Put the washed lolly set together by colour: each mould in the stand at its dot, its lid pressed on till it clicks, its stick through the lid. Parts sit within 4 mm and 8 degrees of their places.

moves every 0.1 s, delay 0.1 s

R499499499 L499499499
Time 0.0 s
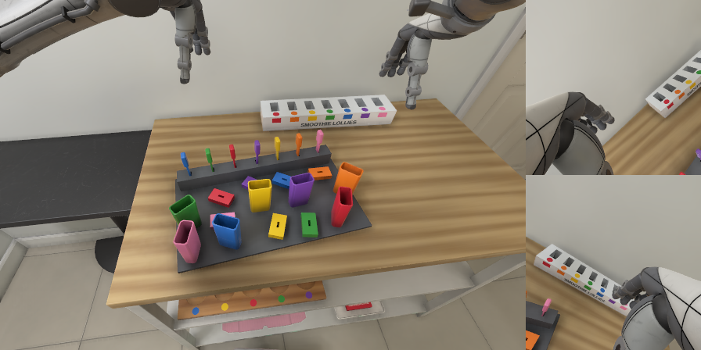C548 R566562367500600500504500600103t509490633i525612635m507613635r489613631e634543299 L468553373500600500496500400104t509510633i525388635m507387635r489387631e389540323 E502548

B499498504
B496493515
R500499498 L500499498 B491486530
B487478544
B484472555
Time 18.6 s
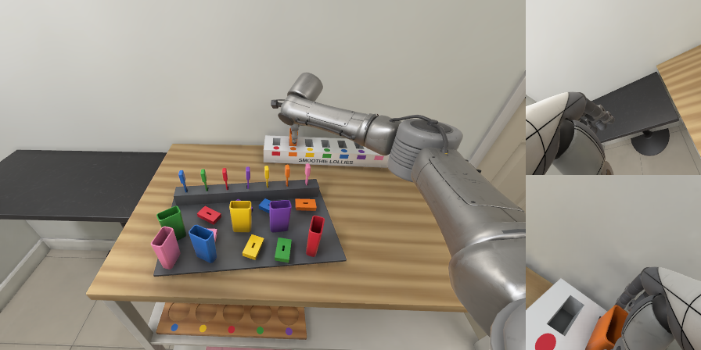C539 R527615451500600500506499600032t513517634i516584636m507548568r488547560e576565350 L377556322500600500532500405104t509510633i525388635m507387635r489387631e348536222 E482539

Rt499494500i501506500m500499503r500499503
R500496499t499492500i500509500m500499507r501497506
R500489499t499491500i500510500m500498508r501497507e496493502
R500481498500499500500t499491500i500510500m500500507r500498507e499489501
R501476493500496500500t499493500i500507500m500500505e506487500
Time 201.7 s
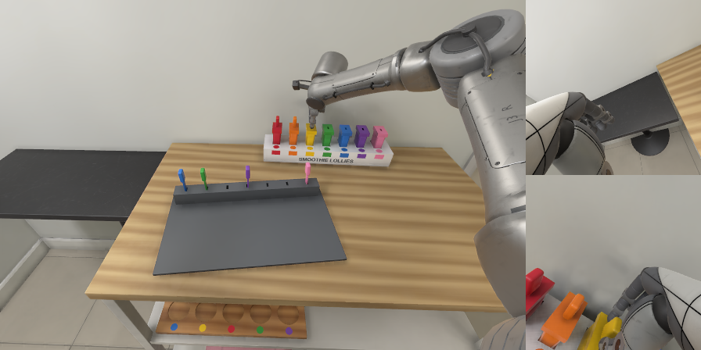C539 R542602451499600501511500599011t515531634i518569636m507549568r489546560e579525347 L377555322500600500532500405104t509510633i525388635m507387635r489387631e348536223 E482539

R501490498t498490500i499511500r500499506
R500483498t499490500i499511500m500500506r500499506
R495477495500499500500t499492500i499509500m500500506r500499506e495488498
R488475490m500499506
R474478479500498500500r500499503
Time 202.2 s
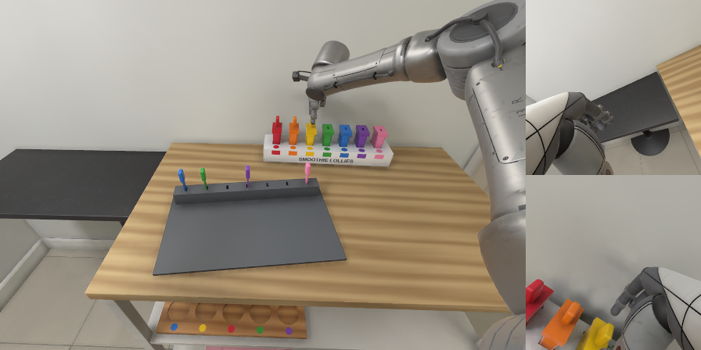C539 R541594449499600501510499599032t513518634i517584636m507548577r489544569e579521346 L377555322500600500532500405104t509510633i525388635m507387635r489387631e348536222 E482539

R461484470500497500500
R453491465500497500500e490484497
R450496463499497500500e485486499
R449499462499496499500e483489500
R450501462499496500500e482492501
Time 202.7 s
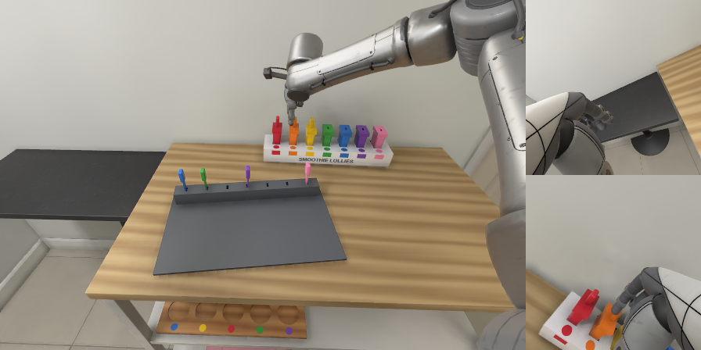C539 R518589433499600501506499600033t513516634i517585636m507547580r489543571e577512343 L377555323500600500532500405104t509510633i525388635m507387635r489387631e348536223 E482539

R451503463499496500500e479494502
R450504463499496500500e475496503
R450505463500497500500e472497504
R450506463500497500500e470498504
R450508462499496500500e467500504
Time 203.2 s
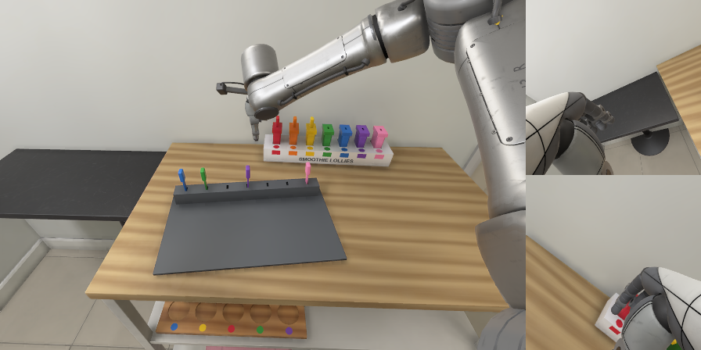C539 R492591414500600501499499600033t513516634i517585636m507547580r489543571e566508344 L377555323500600500532500405104t509510633i525388635m507387635r489387631e348536223 E482539

R451509463499496500500e465502503
R453509464500496500500e464503502
R455510465500497500500e463505502
R461511470499497500500e467506501
R469511476e472507501
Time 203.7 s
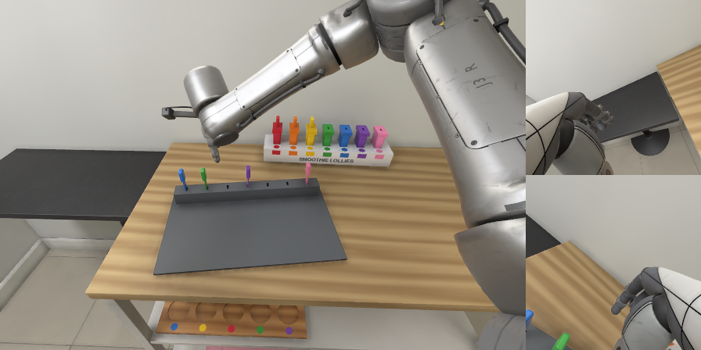C539 R466596395501600501493499600033t513516634i517585636m507547580r489543571e549507345 L377555323500600500532500405104t509510633i525388635m507387635r489387631e348536223 E482539

R481509485500498501500e481507501
R491507491e489507502
R497504496
hold
hold
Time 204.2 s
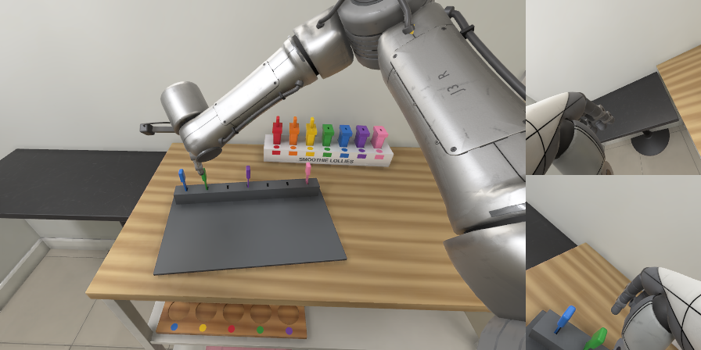C539 R458601389500600500490500600033t513516634i517585636m507547580r489543571e540510345 L377555323500600500532500405104t509510633i525388635m507387635r489387631e348536223 E482539

hold
hold
hold
R503499500
hold
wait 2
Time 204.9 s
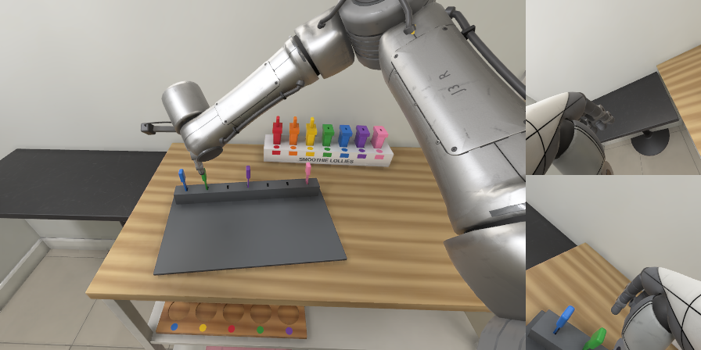C539 R458601389500600500490500600033t513516634i517585636m507547580r489543571e541510345 L377555323500600500532500405104t509510633i525388635m507387635r489387631e348536223 E482539

R502506499t501504500i500496500
R502514499500501499500t501507500i500493500
R502519500t502510500i500490499
R501519500t502510500i500489499
R501515499t502509500i500489500
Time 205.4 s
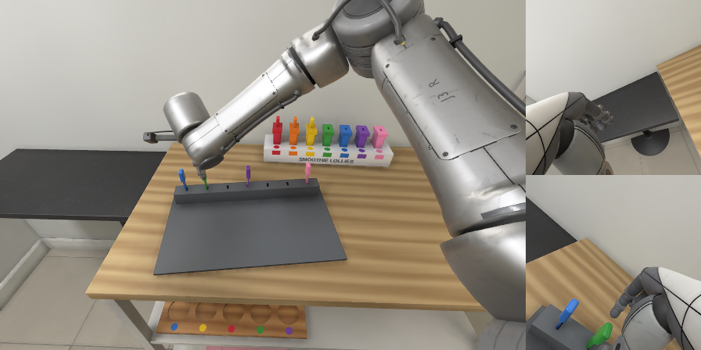C539 R459607389501600500491500600021t514525634i517577635m507547580r489543571e539513346 L377555323500600500532500405104t509510633i525388635m507387635r489387631e348536223 E482539

R501509499t501509500i500490500
R501503499t502509500i501490500
Rt501509500i500495500m499500501
R502492499t500507498i501491497m499500499r500500499e499495498
R501484499t501516494i503480492m500500497r500500497e500490496
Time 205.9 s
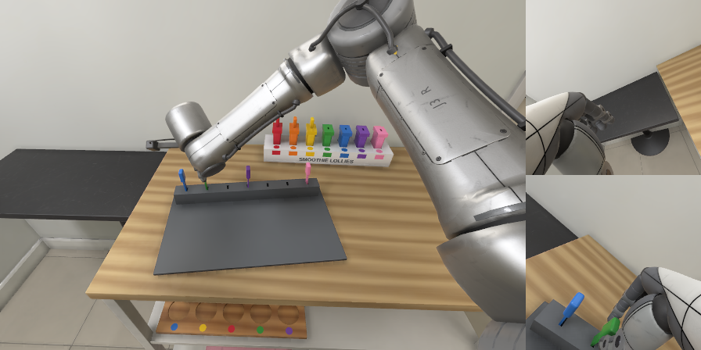C539 R459610389501600500491500600007t516534635i516568636m507547580r489543571e539516347 L377555323500600500532500405104t509510633i525388635m507387635r489387631e348536223 E482539

R501474499t502525489i505472487e502485494
R503468500t503526489i505475489m500500497r500500497e504483494
R512470505t503529489i504474489m500500497r500500497e511485495
R523477512500501500500t503528490m500500497r500500497e519489497
R537481520t503528490m500500497r500500497e529492499
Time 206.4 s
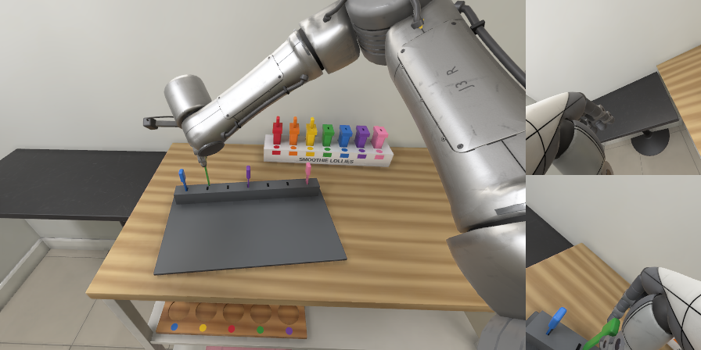C539 R462597391501600500491500600006t516533634i517565635m507547575r489543566e542508345 L377555323500600500532500405104t509510633i525388635m507387635r489387631e348536223 E482539

R547482526500502500500t503528490i505473489m500500497r500501497e536494499
R552483529500502500500t503528490m500500497r500501497e538495497
R552484529500502500500t503527489m500500497r500501497e537497496
R552484529500503500500t503527490i505473488m500500497r500501498e535499496
R553486529t503527490m500501497e533500495
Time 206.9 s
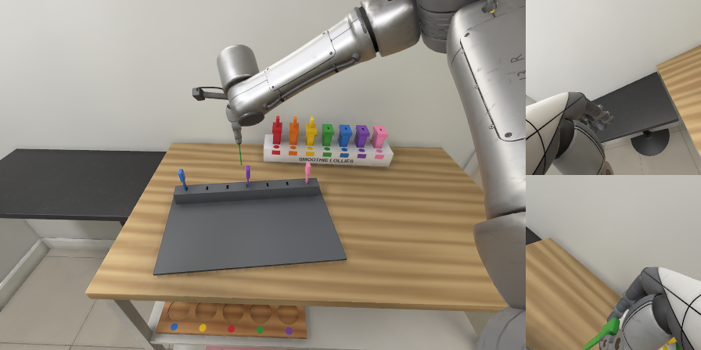C539 R486588405500600500495500600006t516534634i517565636m507547571r489545562e561504343 L377555323500600500532500405104t509510633i525388635m507387635r489387631e348536223 E482539

R553487530500502500500t503527490r500502499e530501495
R553487530500503500500t503527489e528503495
R553487529t503527489e525504495
R554488529501502500500t503527489e522505495
R553489529501502500500t503527490e519506496
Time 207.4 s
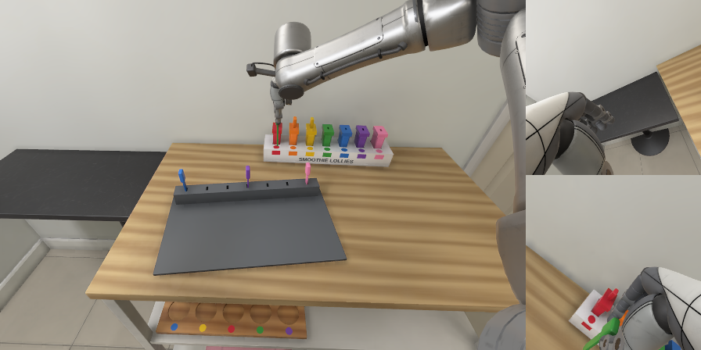C539 R514581422500600500499500600007t516534634i517565635m507548568r489547560e578504339 L377555323500600500532500405104t509510633i525388635m507387635r489387631e348536223 E482539

R553489529500503500500t503527490e516507498
R553490529500503500500t503527490e512508500
R553490530501502500500t503527490e509509501
R552492529501502499500t503527490e506511503
R550493528501502499500t503527490e503513505
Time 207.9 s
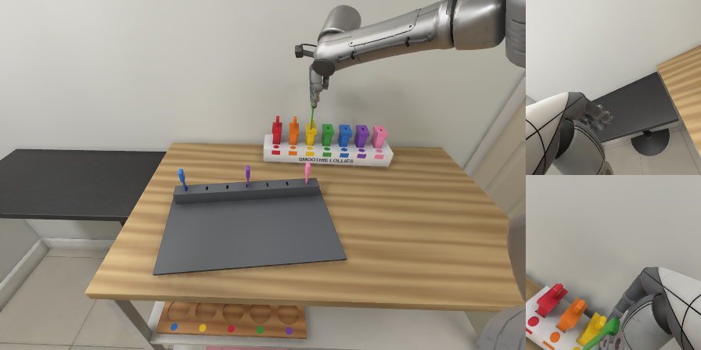C539 R542576438500600500503500600007t516534634i517565635m507548568r489547560e588507337 L377555323500600500532500405104t509510633i525388635m507387635r489387631e348536223 E482539

R543495523501502500500t503527490e500512506
R534497518501502500500t503527490
R523500512t503527490
R513502506t503527490
R505502502t503527490
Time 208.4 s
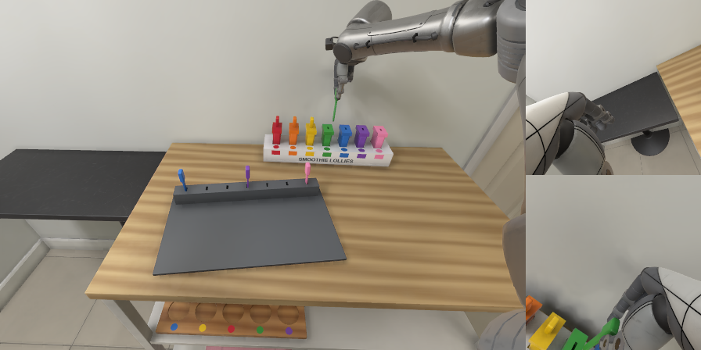C539 R560576449500600500506500600007t516533634i517565635m507548568r489547560e589513339 L377555322500600500532500405104t509510633i525388635m507387635r489387631e348536223 E482539

Rt502527490
Rt502527490
Rt502527490
Rt502527490
Rt502527490
R500498498t502527490
R499498498t502527490
Rt502527490
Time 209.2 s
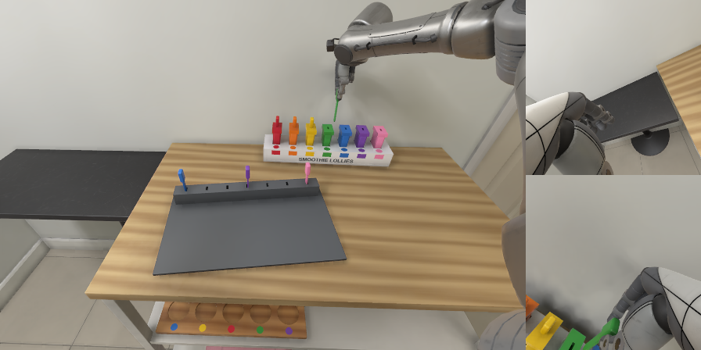C539 R560576449500600500506500600007t516533634i517565635m507548568r489547560e590514339 L377555322500600500532500405104t509510633i525388635m507387635r489387631e348536223 E482539

Rt502527490
Rt502527490
Rt502527490
R499502499500501501500t502527490
R496506499501502502500t502527490
R494509499501502502500t502527490
R494511499501501502500t502527490
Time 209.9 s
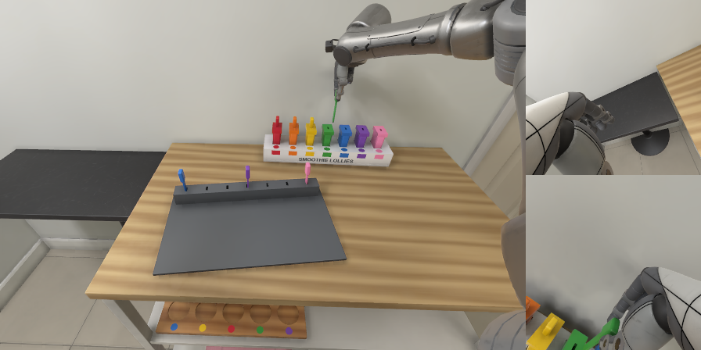C539 R559577449499600501507499600007t516533634i517565635m507548568r489547560e589514340 L377555323500600500532500405104t509510633i525388635m507387635r489387631e348536223 E482539

R495511499501501502500t502527490
R498509499t502527490
R500507499t502527490
R501507499t502527490
R501506498t502527490
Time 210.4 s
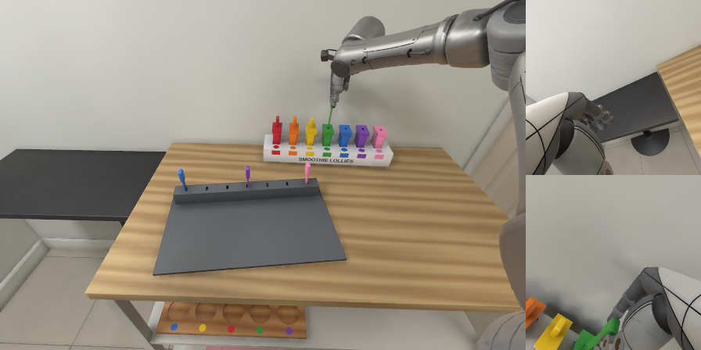C539 R557583450497600502509499600007t516533634i517565635m507548568r489547560e590516340 L377555322500600500532500405104t509510633i525388635m507387635r489387631e348536223 E482539

Rt502527490
Rt502527490
Rt502527490
R500499499t502527490
R500503499t502527490
R500511499t502527490e494504504
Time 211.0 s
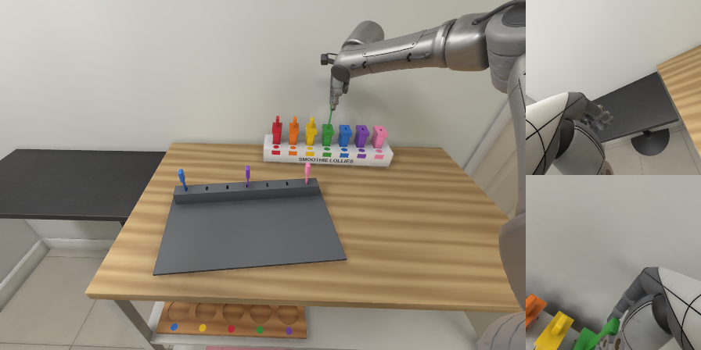C539 R557585450497600502509498600007t516533634i517565635m507548568r489547560e590517341 L377555322500600500532500405104t509510633i525388635m507387635r489387631e348536223 E482539

R501520499t502527490
R501525499t502527490
R501527498t502527490
R500526498t502527490
R500521498t502527490
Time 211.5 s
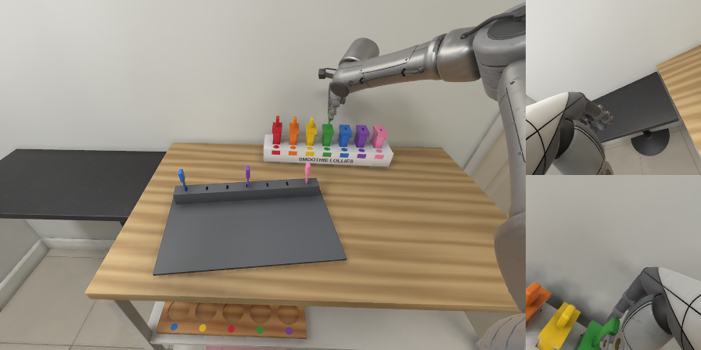C539 R557595450497600502509499600007t516533634i517565635m507548568r489547560e589521342 L377555323500600500532500405104t509510633i525388635m507387635r489387631e348536223 E482539

R501514499t502527490
R500507499t502527490
Rt502527490i505473488
Rt502527490
Rt502527490
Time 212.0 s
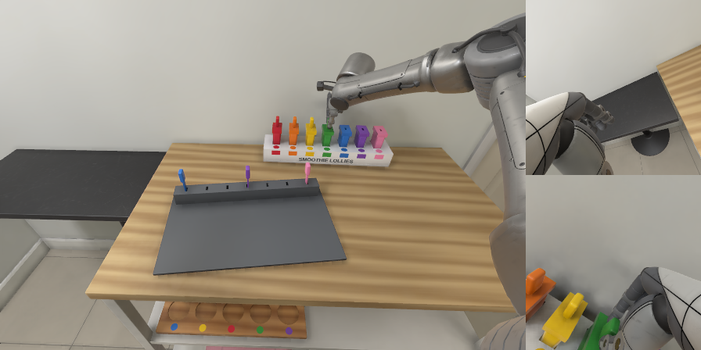C539 R557602450497600502509498600007t516533634i517565635m507548568r489547560e589524344 L377555323500600500532500405104t509510633i525388635m507387635r489387631e348536223 E482539

Rt502527490
Rt501514496i502486495
Rt500501500i499500500
R501501499t500499500i500501500
hold
R501499499t500500499i500500499
Rt500499500i500501500
